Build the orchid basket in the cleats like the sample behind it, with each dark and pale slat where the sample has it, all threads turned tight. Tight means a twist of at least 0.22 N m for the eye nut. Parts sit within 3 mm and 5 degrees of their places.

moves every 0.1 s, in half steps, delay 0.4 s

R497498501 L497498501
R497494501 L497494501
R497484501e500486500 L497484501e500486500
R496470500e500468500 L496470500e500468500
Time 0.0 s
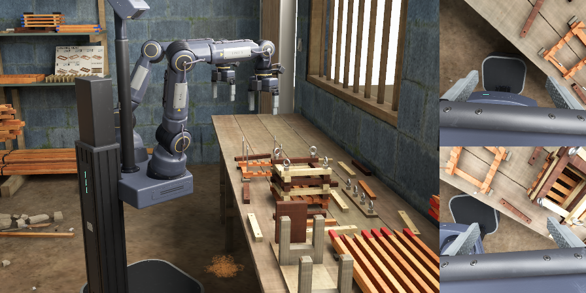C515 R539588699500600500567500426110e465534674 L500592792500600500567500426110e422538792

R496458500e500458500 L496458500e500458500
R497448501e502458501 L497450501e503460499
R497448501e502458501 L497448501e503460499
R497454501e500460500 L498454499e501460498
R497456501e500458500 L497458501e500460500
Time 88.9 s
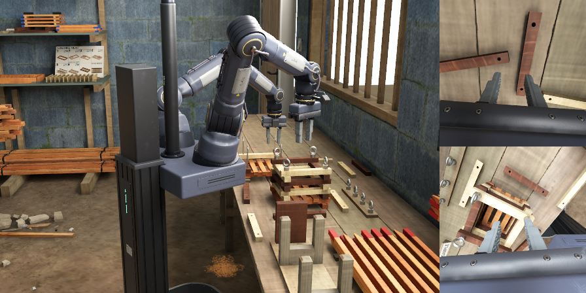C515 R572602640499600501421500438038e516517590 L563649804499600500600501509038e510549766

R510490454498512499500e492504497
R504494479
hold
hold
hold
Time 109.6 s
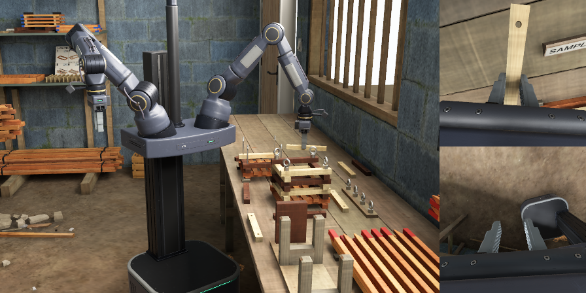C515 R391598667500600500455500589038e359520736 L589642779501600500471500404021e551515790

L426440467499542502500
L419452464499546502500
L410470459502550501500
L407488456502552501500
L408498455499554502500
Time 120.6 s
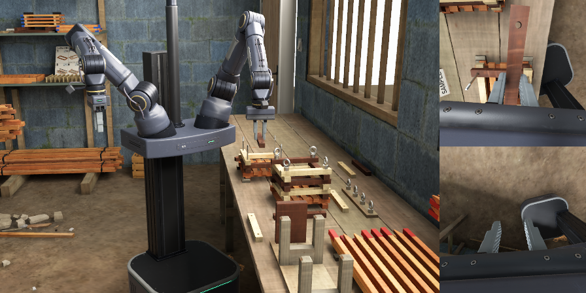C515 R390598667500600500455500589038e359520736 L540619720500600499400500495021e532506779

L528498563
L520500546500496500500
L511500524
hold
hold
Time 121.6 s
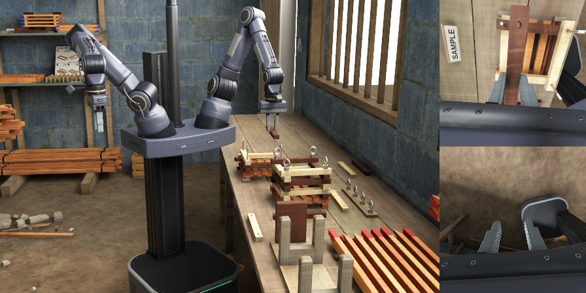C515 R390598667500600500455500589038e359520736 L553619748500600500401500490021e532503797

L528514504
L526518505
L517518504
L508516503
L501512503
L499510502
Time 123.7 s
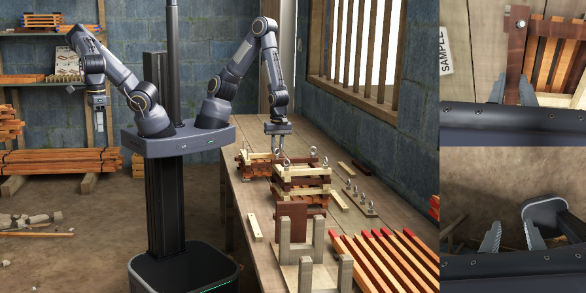C515 R391598667500600500455500589038e359520736 L559645748500600500401500490021e546515777

hold
hold
hold
L503476502
L512456503
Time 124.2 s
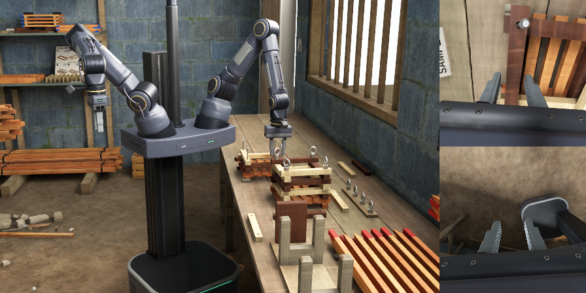C515 R391598667500600500455500589038e359520736 L559646748500600500401500490038e546515777

L537456505
L566468509
L587486509
L596504510
L596516510
L599520512
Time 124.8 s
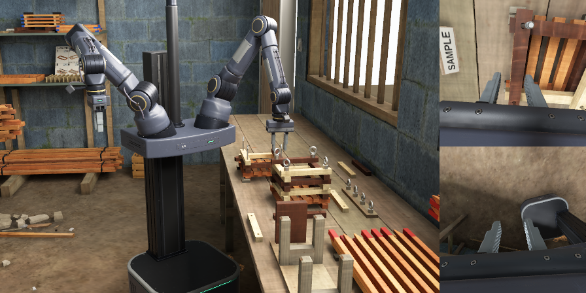C515 R390598667500600500455500589038e359520736 L565638749500600500401500490038e546512785

L595520511
L595520511
L593520510
L598520511
L598522511
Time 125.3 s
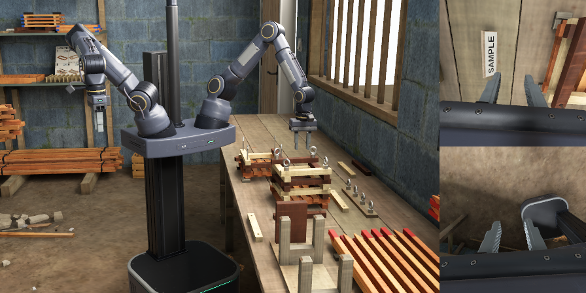C515 R391598667500600500455500589038e359520736 L591641752499600500401499490038e558522786

L595522511
L586518510
L578516508
L563512505
L544508505
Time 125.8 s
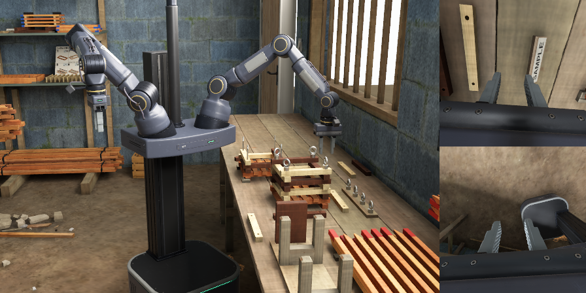C515 R391598667500600500455500589038e359520736 L618647755499600500401499490038e570538785

L523502505
L506500502
hold
hold
hold
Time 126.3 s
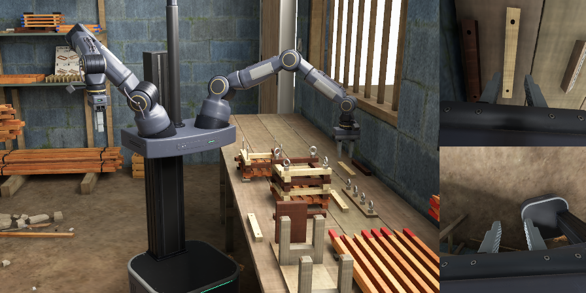C515 R391598667500600500455500589038e359520736 L635651756499600500401499490038e576550785

hold
hold
L497498501
hold
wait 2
L498512499
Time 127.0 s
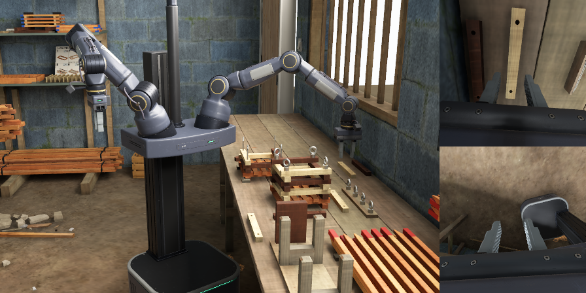C515 R391598667500600500455500589038e359520736 L635651756500600500401500490038e576550785

L499530497
L500544496
L499548497
L498542499
L499530502
L501514503
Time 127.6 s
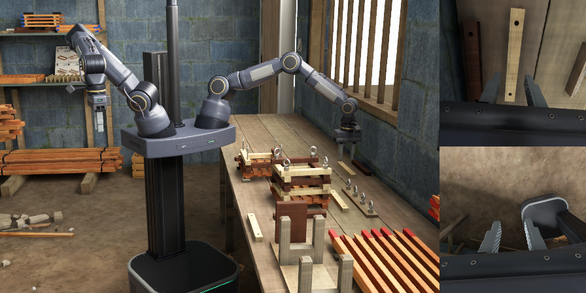C515 R391598667500600500455500589038e359520736 L635655755500600500401500490038e577554783

L499504502
hold
hold
L499498502500500500462
hold
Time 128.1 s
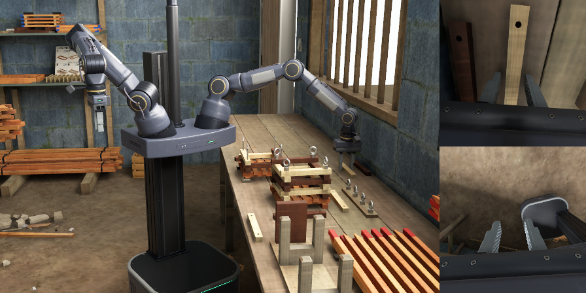C515 R391598667500600500455500589038e359520736 L635664755500600500401500490038e578559783

hold
hold
hold
hold
hold
hold
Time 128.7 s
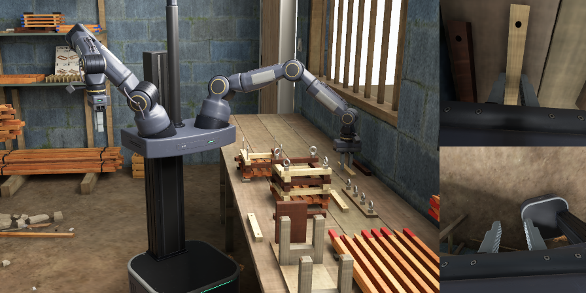C515 R391598667500600500455500589038e359520736 L635664755500600500401500490021e578559783

L494474498500502500500
L485448497500506500500
L464434493500518500500
L442430486500532500500
L425428483500540500500
L419432481500544500500
L415434481500546500500
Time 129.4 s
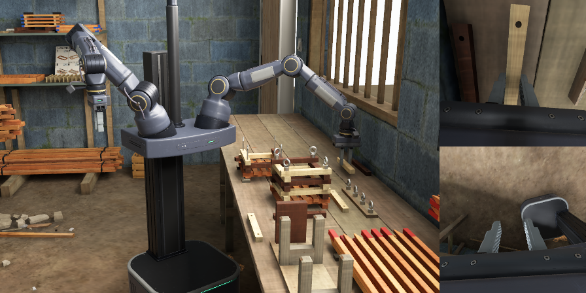C515 R391598667500600500455500589038e359520736 L631655754500600500400500496021e575550784

L415434481500546500500
L417436482502546501500
L418436483501544503500
L418436480499544502500
L415440481500546500500
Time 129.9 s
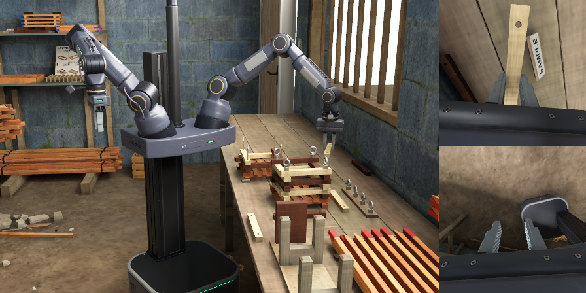C515 R391598667500600500455500589038e359520736 L610636749501600500407501537021e563528788

L409456479500550500500
L399472475501556503500
L396488476502558501500
L398496477500556500500
L400498478499554502500
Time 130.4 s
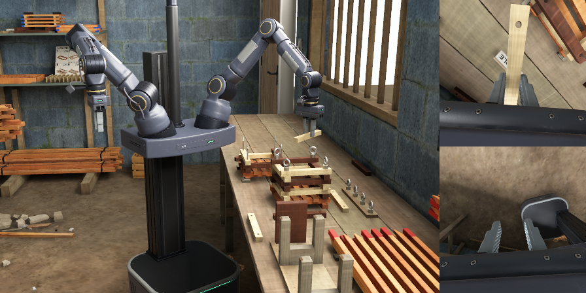C515 R391598667500600500455500589038e359520736 L586621743501600500432501574021e551514794

L410498480499548502500
L429500485500538500500
L452500490500526500500
L474498495499514502500
hold
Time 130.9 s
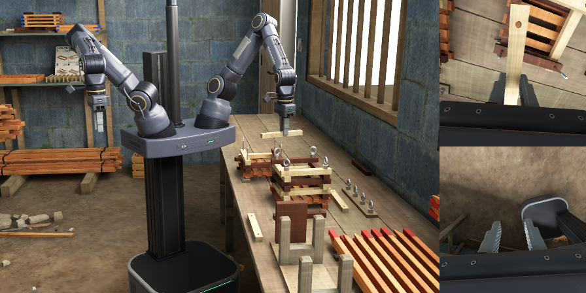C515 R391598667500600500455500589038e359520736 L559619736500600500477500597021e545510794

hold
hold
hold
hold
L501500503
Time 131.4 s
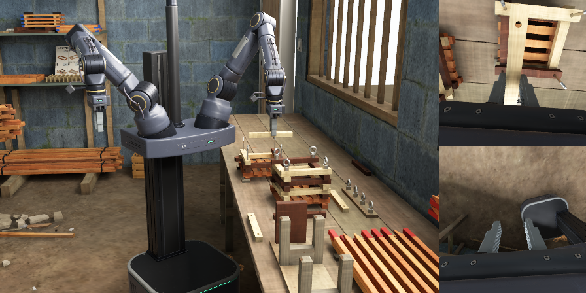C515 R391598667500600500455500589038e359520736 L553619734500600500490500600021e544510793

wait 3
L489504491
L476508478
L469512470
L470514473
L480518483
L492518495
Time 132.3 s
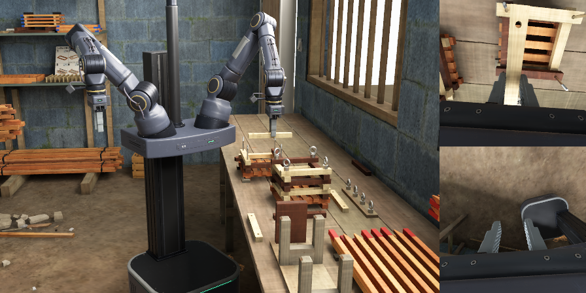C515 R391598667500600500455500589038e359520736 L550620732500600500490500599021e545510791

L497514501
L499512502
L499512502
L501512503
L501508503
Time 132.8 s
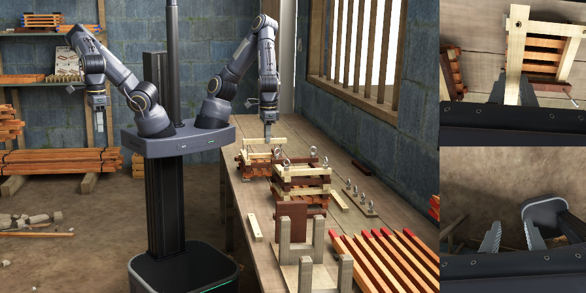C515 R391598667500600500455500589038e359520736 L546625727500600500490500599021e546512784

hold
hold
hold
L501518503
L501538503
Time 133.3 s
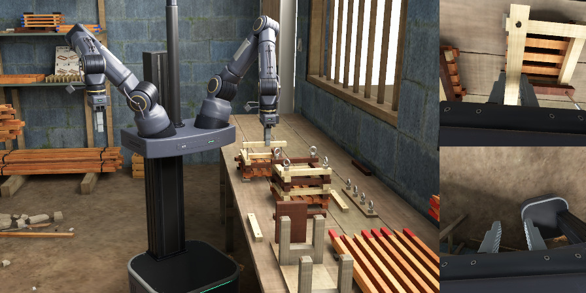C515 R391598667500600500455500589038e359520736 L546628727500600500490500599021e547514783

L499550502
L499550502
L499540502
L501528503500500500517
L501512503
hold
